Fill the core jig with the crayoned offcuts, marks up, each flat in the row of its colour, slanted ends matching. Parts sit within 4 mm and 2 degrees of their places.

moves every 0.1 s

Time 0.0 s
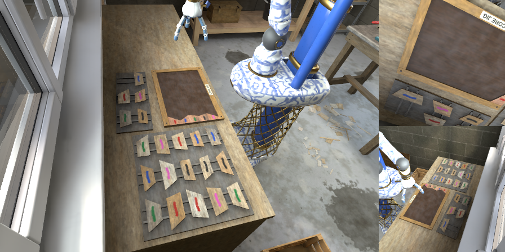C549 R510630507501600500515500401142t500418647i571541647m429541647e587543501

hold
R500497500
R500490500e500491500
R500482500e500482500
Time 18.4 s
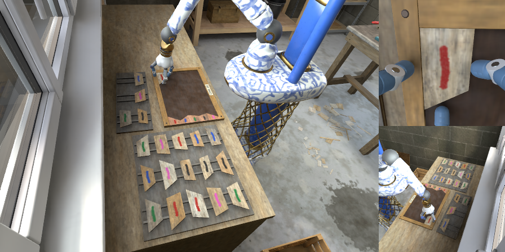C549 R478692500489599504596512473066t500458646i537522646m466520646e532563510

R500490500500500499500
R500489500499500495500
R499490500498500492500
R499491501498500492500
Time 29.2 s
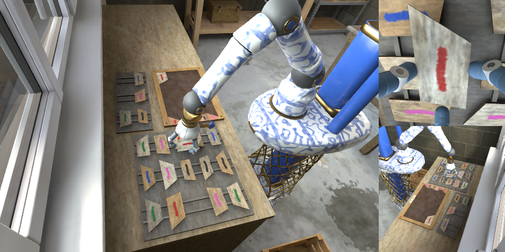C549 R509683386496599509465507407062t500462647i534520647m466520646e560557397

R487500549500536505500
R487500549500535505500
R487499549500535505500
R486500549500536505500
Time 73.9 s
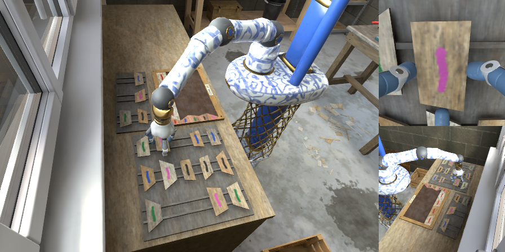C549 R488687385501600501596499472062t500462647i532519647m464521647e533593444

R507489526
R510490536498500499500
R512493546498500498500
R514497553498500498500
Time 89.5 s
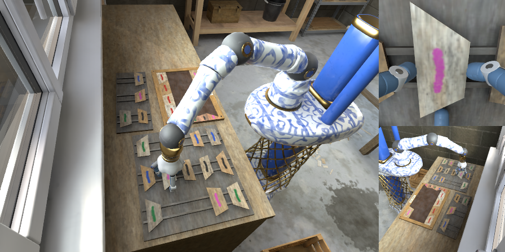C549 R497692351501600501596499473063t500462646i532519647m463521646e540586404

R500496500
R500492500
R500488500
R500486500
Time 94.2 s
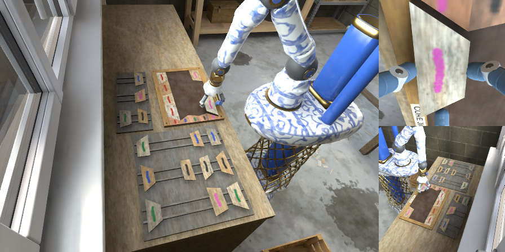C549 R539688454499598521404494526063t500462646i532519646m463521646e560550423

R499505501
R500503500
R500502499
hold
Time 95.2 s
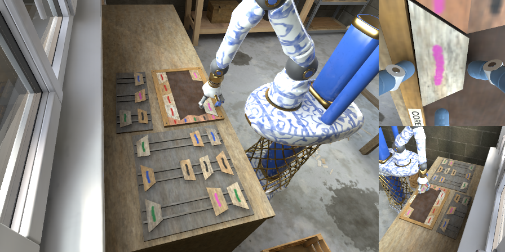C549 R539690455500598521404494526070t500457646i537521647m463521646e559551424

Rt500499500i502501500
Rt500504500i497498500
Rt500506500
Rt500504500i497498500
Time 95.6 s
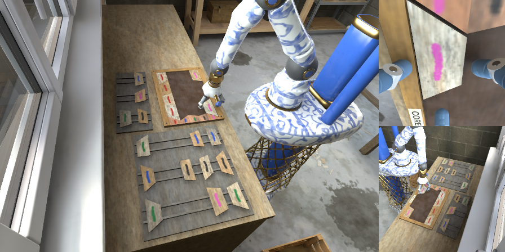C549 R539690455500598521404494526070t500457646i538521646m463521646e559551424

hold
hold
hold
R500502502494500496500
R499504503487500492500
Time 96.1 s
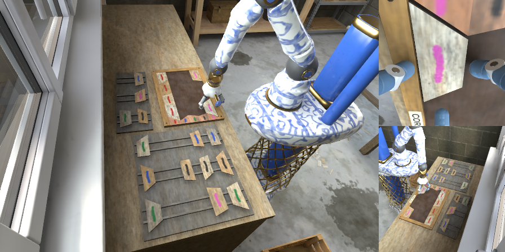C549 R539690454503599516404499526068t500459646i536521646m463521646e558551427

R499505505483501491500
R501504504483501491500
R503502501489501494500
R505501501495500498500
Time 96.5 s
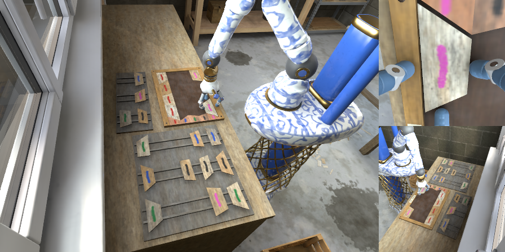C549 R540692455512599496404513526068t500459646i536521646m463522646e558553447

R506501499i499500500
R505501499
R503501497m499499501
R501501494
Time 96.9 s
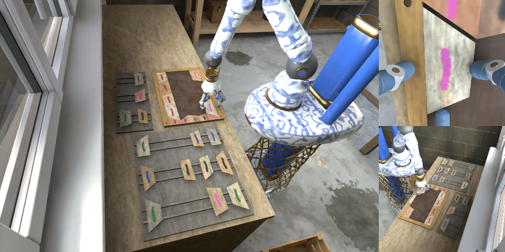C549 R541692454512599496404512526069t500459646i536521646m462523647e559552448

Ri500499501m500497502
Ri500499501m502496501
R501501502m506496500
R501502504m508496499
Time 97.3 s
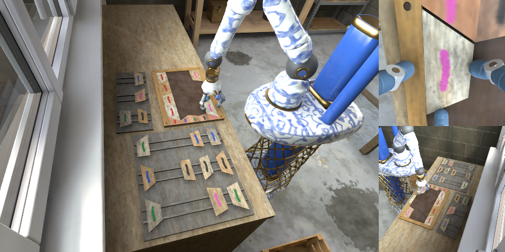C549 R541691454512599497404512526068t500459646i536521647m462521647e559552447

R499501503i500500499m509496498
R497501501m507497498
R497500500i498501499m504499498
Rm498503499
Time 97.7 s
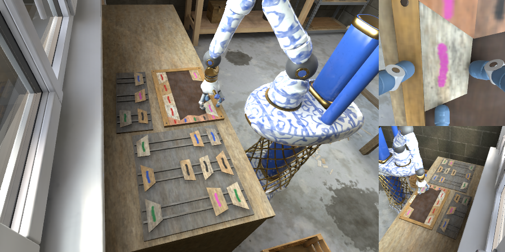C549 R541692454512599496404513526063t500459646i535521646m469518645e559552448

Rm495503501
R500500500i501500500m494503501
Rm496501501
hold
R500499500
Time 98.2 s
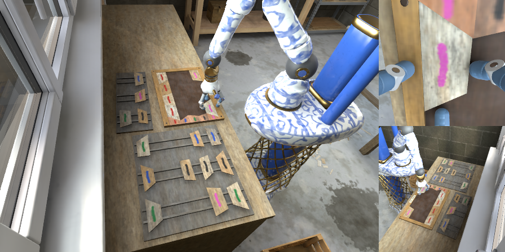C549 R541692454512599496404513526067t500459646i536521646m463521646e559552448

R500495500
R500490500
R496486500500496500500
R491483500499490501500
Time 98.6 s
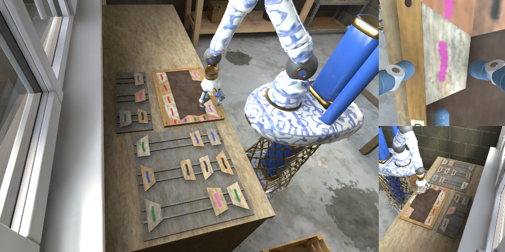C549 R540688454512599496404513524067t500459646i536521646m463521646e561550447

R483484500498482501500
R476487500498476501500
R469493500497469502500
R464497499496464502500
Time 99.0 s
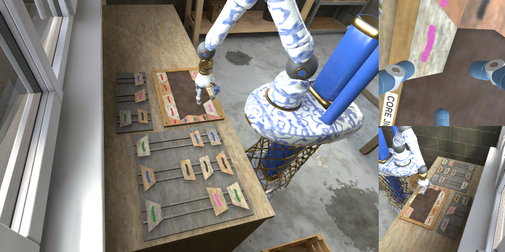C549 R531683455511599497401511491067t500459646i536521646m463521646e562549449

R462499500496462502500
R463500500497462503500
R463500500497462503500
R463500500497462503500
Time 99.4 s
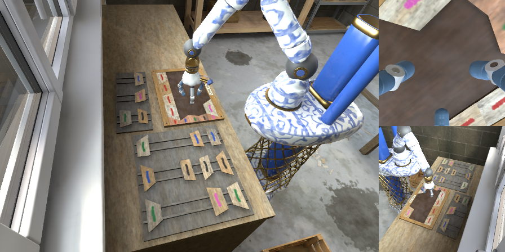C549 R515683455509600497420506440067t500459646i536521646m463521646e558555454

R462500500497461503500
R462500500498462503500
R462500499498462503500
R463500499498462503500
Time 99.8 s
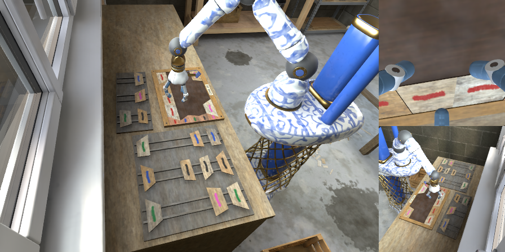C549 R499683456507600498464500407067t500459646i536521646m463521646e552563459

R463500500498461503500
R463500500499461503500
R463500500499462503500
R463500499499462502500
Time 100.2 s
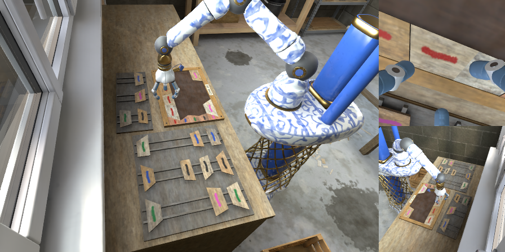C549 R484683457505600498519497402067t500459646i536521646m463521646e547573463

R463500499499461502500
R462501499499461502500
R462503500499461503500
R463505500500462503500
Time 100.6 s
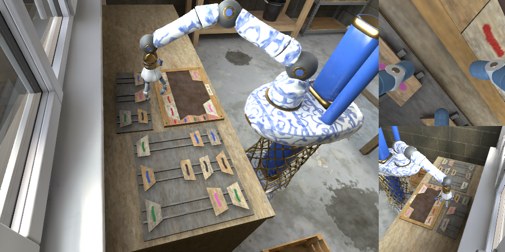C549 R468683457504600498568496427067t500459646i536521646m463521646e540587463

R467507499500466503500
R472508499500471502500
R479508499500479502500
R486506500501486501500
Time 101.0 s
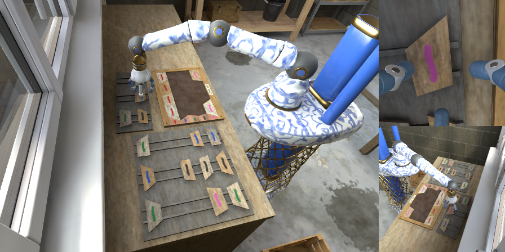C549 R456686458502600499592498461067t500459646i536521646m463521646e534603457

R493503500501493501500
hold
hold
hold
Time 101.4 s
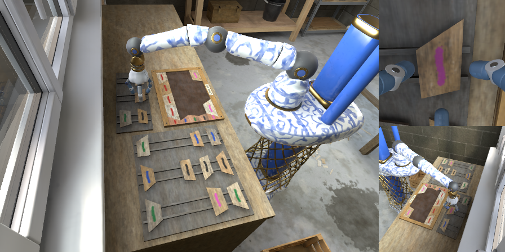C549 R455687458501600500594499467067t500459646i536521646m463521646e533607455

R499502498
R499504496500500501500
R499506495
R499506496
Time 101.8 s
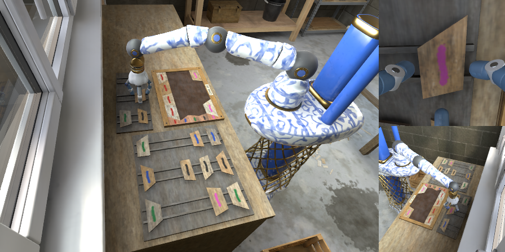C549 R454689456500600500594500467067t500459646i536521646m463521646e533607454

R500507498
R500507499
R500506500
R500505500
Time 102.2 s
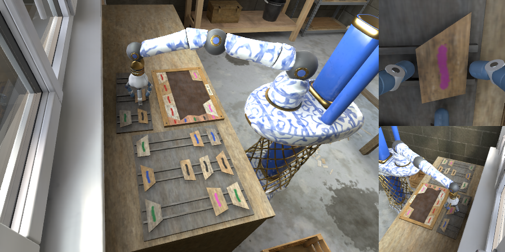C549 R454692456500600500594500467067t500459646i536521646m463521646e533609454

hold
hold
hold
Rt500504500i497498500
hold
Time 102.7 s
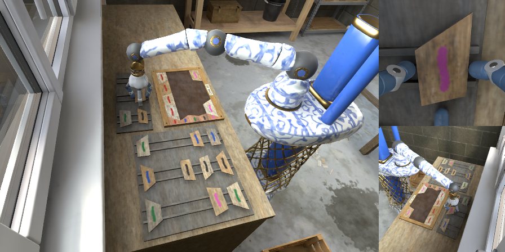C549 R454692456500600500594500467065t500461646i535520646m463521646e533609454

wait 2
Rt500501501i498499501
Ri498498501
Rt500501501i497497501
Ri497497500
Rt500502500i497496500
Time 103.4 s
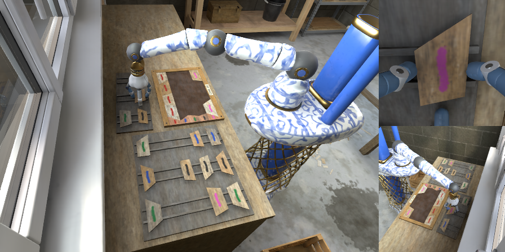C549 R454692456500600500594500467063t500462648i532519647m463521646e533609454

Rt500502499i497496499
Rt500503498i498497498
hold
hold
R500496500
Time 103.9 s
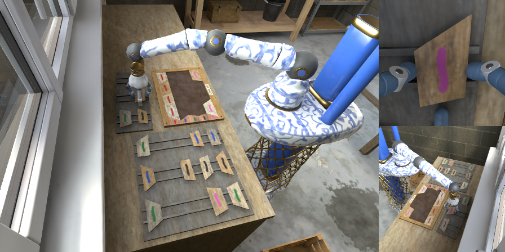C549 R454692456500600500594500467062t500462646i532519646m463521646e533609454

R500492500
R500488500
R500486500
R500489500
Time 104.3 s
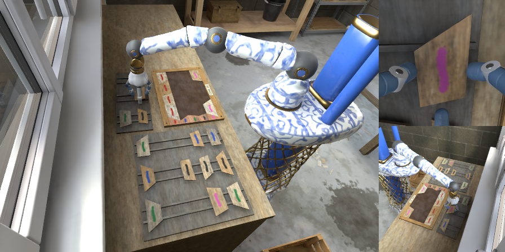C549 R454688456500600500594500467062t500462646i532519646m463521646e533607454

hold
hold
hold
R504496501500504500500
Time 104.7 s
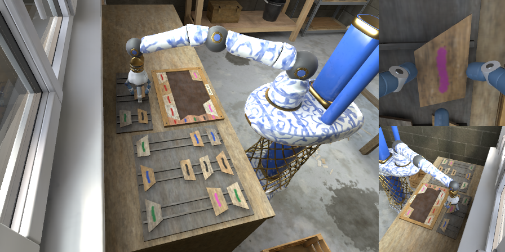C549 R454687456500600500594500466062t500462646i532519646m463521646e533606454

R509492502501509501500
R516489504501517501500
R523490506501525500500
R528494508501532500500
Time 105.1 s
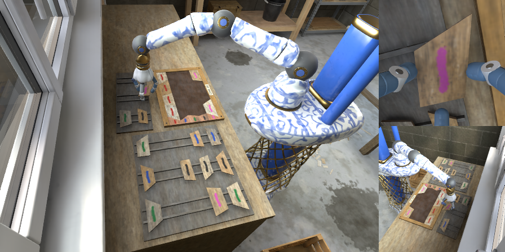C549 R461683457500600502581501441062t500462646i532519646m463521646e537593459

R532498509502536501500
R535499509502539501500
R536499508502539501500
R535500508501539502500
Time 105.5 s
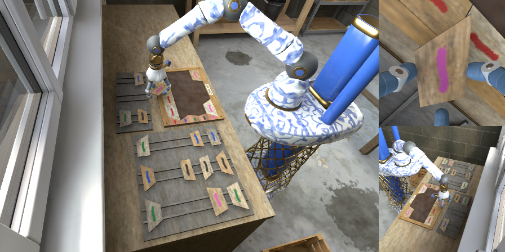C549 R476683461499600506538505408062t500462646i532519646m463521646e544578462

R534500509501539502500
R534500509502538502500
R535500508502539502500
R535500508502539503500
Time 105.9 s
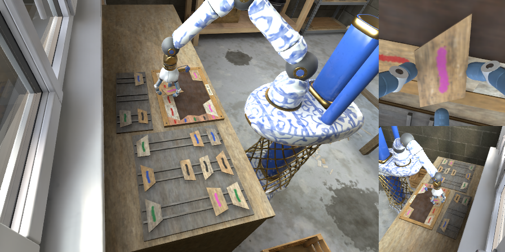C549 R490683464499600509483509402062t500462646i532519646m463521646e550566458

R534499509502539503500
R534499509502539503500
R534500508501538504500
R535500509501538505500
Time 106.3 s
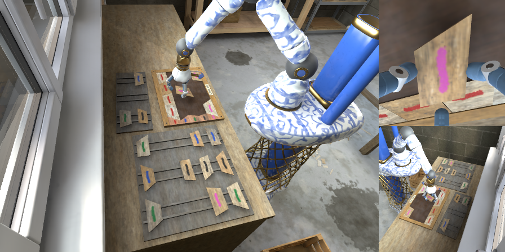C549 R505683467499599512433508426062t500462646i532519646m463521646e554557452

R535500509502539505500
R534500509502539505500
R534500508502538505500
R535500509501538505500
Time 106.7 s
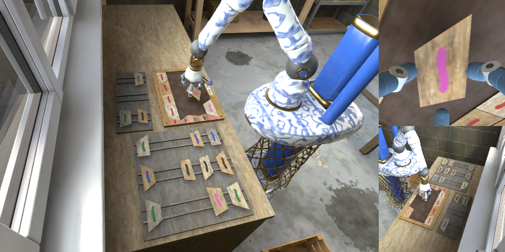C549 R519683470499599516404503472062t500462646i532519646m463521646e558552445

R534501509501538506500
R530504508502534506500
R526507506502529505500
R519507504501521503500
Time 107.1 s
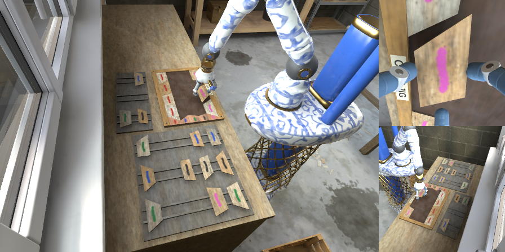C549 R531685472499598519402495519062t500462646i532519646m463521646e560550440

R512505503500513502500
R506503502500506501500
hold
hold
hold
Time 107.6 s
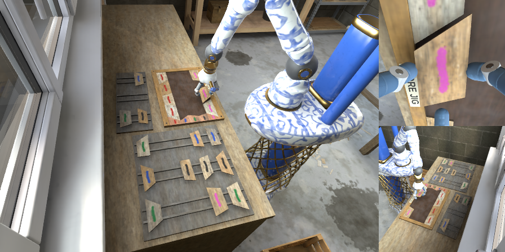C549 R534686473499598519404494527062t500462646i532519646m463521646e559550440

R499502502507501501500
R499504503512502503500
R498505501511501503500
R499505501507500502500
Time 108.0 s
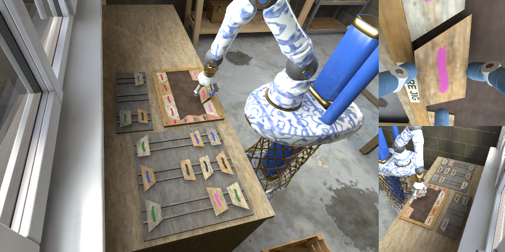C549 R533687474497595531404489527062t500462646i532519646m463521646e555554428

R500505502
R500503500502500500500
R500502500
hold
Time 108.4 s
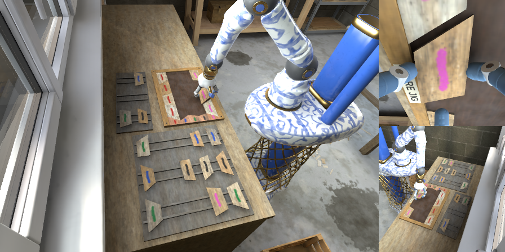C549 R533689475497594534404488527062t500462646i532519646m463521646e553556424

hold
hold
R501500499
R502500499500499500500
hold
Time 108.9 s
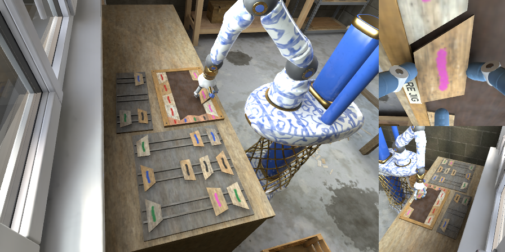C549 R534689475497594534404488526062t500462646i532519646m463521646e553556424

hold
hold
Rt500493501i506503500m503499501
Rt500489501i509505500
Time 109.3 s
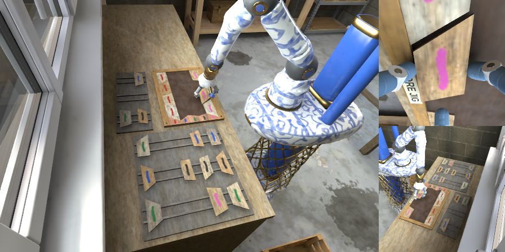C549 R534689475497594534404488526066t500459647i535520646m464521647e553556424

Rt500489501i509506500
Rt500499500i502501500m501499500
Rt500506499i497498500
Rt500512498
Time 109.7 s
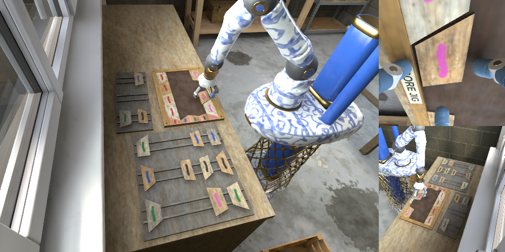C549 R534689474497594534404488526068t500457647i538522646m466520647e553556424

Rt500505499i497498500
Rt500500501i498499500
Rt500497501
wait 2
R500503502489500495500
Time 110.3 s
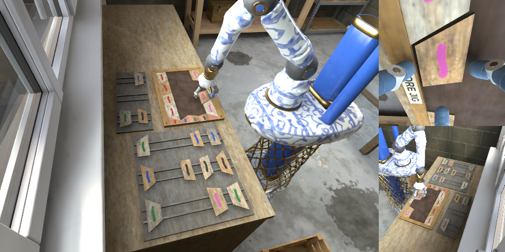C549 R534689474498594533404489526065t500459647i536521646m466520647e553556424

R499505505479501490500
R499505508474502488500t500499500
R500505505475501489500
R504503500482501493500
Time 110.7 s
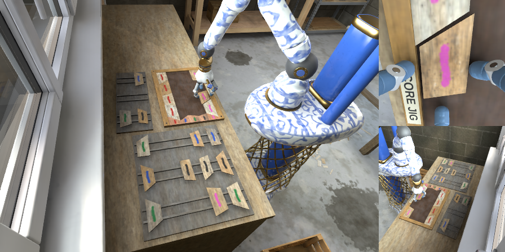C549 R534692475512599499405511528065t500459647i535521646m466520647e558555456

R507502498i501499501
R507501496
R506501496
R503501496m501498499
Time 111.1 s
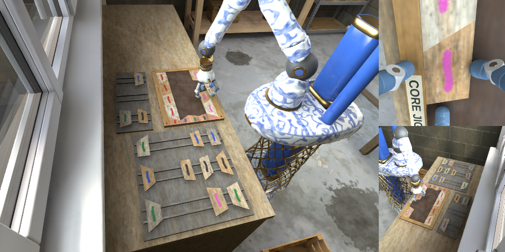C549 R536692474512599496405513528066t500459647i536521647m466520647e560556461

R502501495m501497499
hold
R501501499i501500499m500500501
R501501502i502500500m500501501
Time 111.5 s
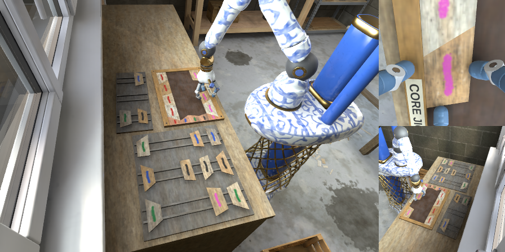C549 R536692473512599495405513528064t500459647i535521646m466518646e560556460

R501501504i503500499
Ri502500500m499503500
Rm497504501
R498500500i498499501m494505501
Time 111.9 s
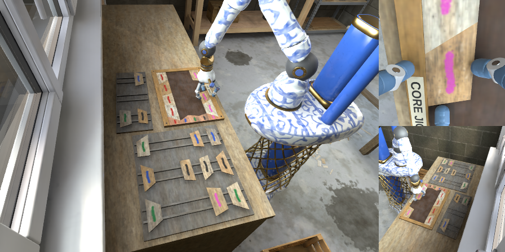C549 R537692474512599495405513528066t500459647i538521646m467519646e560556461

R496500499i496499501m493505501
Ri495499501m492505501
Ri497500500m495503501
Ri499501500m498502501
Ri501501499m501499501
Rm503498501
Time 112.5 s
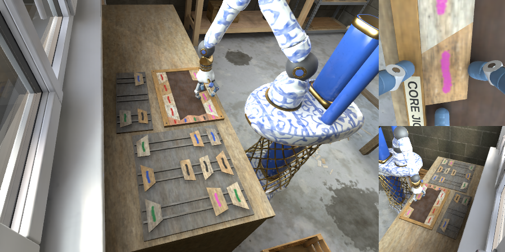C549 R536692473512599496405513528066t500459647i534521647m463521647e559556460

Rm505496501
R500500500i501500500m507495500
R500496500m508495499
R500491499m507497497
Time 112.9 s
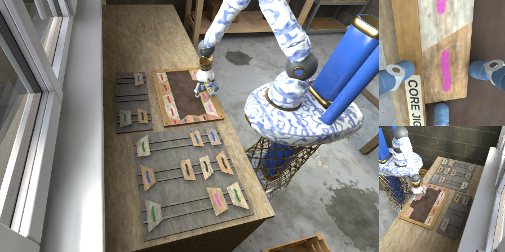C549 R536690473513599496405513528061t500459647i535521646m470516647e560555460

R501486493m499501499
R501483485m495503500
R502484472
R502487461500499501500
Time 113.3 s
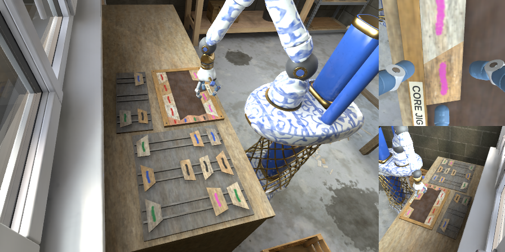C549 R536684465512599496405513528064t500459647i535521646m467519646e563550455

R503493449
R503497443500500502500m499501500
R503500439
R503500439500500501500
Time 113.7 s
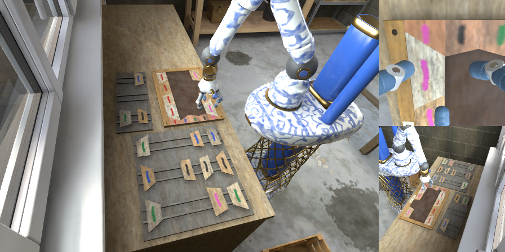C549 R536683442510599497404511528065t500459647i535521646m466519646e564547442

R504500439500499501500
R504500439500499502500
R504500439499500502500
R504500439
